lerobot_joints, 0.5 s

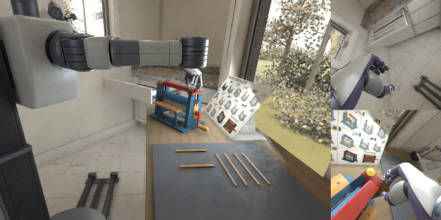R joints 95 60 -92 99 63 -115 125, 529 -431 1057, 1 0 -100, -6 -100 0, 16, tips 10 30 123, 24 58 125, 5 64 125, -10 43 56, -22 42 51. L joints 94 73 -57 119 77 -100 51, 472 351 1219, 0 0 -100, -98 -20 0, 42, tips 15 -18 125, 21 -75 125, 4 -76 125, -12 -76 122, -27 -78 109. Torso joints 728. Base. Camera -301 -707 1258, 83 43 -35, 47 -88 4
{"right_j1.pos": 94.5, "right_j2.pos": 60.3, "right_j3.pos": -91.9, "right_j4.pos": 98.6, "right_j5.pos": 62.8, "right_j6.pos": -114.6, "right_j7.pos": 124.8, "right_grip.pos": 16, "right_thumb_x.pos": 9.9, "right_thumb_y.pos": 30.3, "right_thumb_z.pos": 123.5, "right_index_x.pos": 24.4, "right_index_y.pos": 57.8, "right_index_z.pos": 124.5, "right_middle_x.pos": 4.8, "right_middle_y.pos": 63.9, "right_middle_z.pos": 124.8, "right_ring_x.pos": -10.1, "right_ring_y.pos": 42.8, "right_ring_z.pos": 55.6, "right_little_x.pos": -22.0, "right_little_y.pos": 42.4, "right_little_z.pos": 50.8, "left_j1.pos": 93.6, "left_j2.pos": 73.2, "left_j3.pos": -57.2, "left_j4.pos": 119.1, "left_j5.pos": 77.4, "left_j6.pos": -100.2, "left_j7.pos": 51.3, "left_grip.pos": 44, "left_thumb_x.pos": 15.2, "left_thumb_y.pos": -18.4, "left_thumb_z.pos": 124.6, "left_index_x.pos": 21.1, "left_index_y.pos": -75.2, "left_index_z.pos": 125.2, "left_middle_x.pos": 4.2, "left_middle_y.pos": -75.8, "left_middle_z.pos": 125.3, "left_ring_x.pos": -12.4, "left_ring_y.pos": -75.9, "left_ring_z.pos": 121.7, "left_little_x.pos": -27.4, "left_little_y.pos": -78.0, "left_little_z.pos": 108.8, "t1.pos": 727.6, "forward.pos": 0.0, "left.pos": 0.0, "turn_left.pos": 0.0}

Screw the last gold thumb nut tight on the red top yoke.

{"right_j1.pos": 103.4, "right_j2.pos": 55.6, "right_j3.pos": -105.2, "right_j4.pos": 90.9, "right_j5.pos": 75.4, "right_j6.pos": -115.7, "right_j7.pos": 141.3, "right_grip.pos": 0, "right_thumb_x.pos": 23.8, "right_thumb_y.pos": 57.2, "right_thumb_z.pos": 112.5, "right_index_x.pos": 22.0, "right_index_y.pos": 49.7, "right_index_z.pos": 121.4, "right_middle_x.pos": 5.0, "right_middle_y.pos": 49.2, "right_middle_z.pos": 118.1, "right_ring_x.pos": -10.2, "right_ring_y.pos": 43.0, "right_ring_z.pos": 55.4, "right_little_x.pos": -21.7, "right_little_y.pos": 42.4, "right_little_z.pos": 50.7, "left_j1.pos": 93.4, "left_j2.pos": 73.5, "left_j3.pos": -57.2, "left_j4.pos": 119.6, "left_j5.pos": 77.4, "left_j6.pos": -100.0, "left_j7.pos": 51.6, "left_grip.pos": 44, "left_thumb_x.pos": 15.6, "left_thumb_y.pos": -17.6, "left_thumb_z.pos": 124.2, "left_index_x.pos": 20.8, "left_index_y.pos": -74.6, "left_index_z.pos": 125.8, "left_middle_x.pos": 4.2, "left_middle_y.pos": -75.7, "left_middle_z.pos": 125.4, "left_ring_x.pos": -12.4, "left_ring_y.pos": -75.7, "left_ring_z.pos": 121.7, "left_little_x.pos": -27.4, "left_little_y.pos": -78.1, "left_little_z.pos": 108.7, "t1.pos": 730.1, "forward.pos": -0.1, "left.pos": 0.0, "turn_left.pos": 0.0}
